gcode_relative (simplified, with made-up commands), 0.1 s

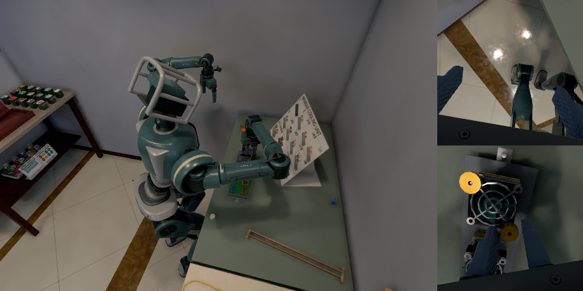R 433 -73 102, 0 0 -100, 93 -36 0, 28. L 385 288 280, 0 0 -100, 0 -100 0, 110. Base. Camera -154 -761 1011, 35 63 -69, 86 -51 -2

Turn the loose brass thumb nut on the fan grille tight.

T1 G91 G1 X0.0 Y0.0 Z0.0 A0.1 B0.1 C11.2 S28.4
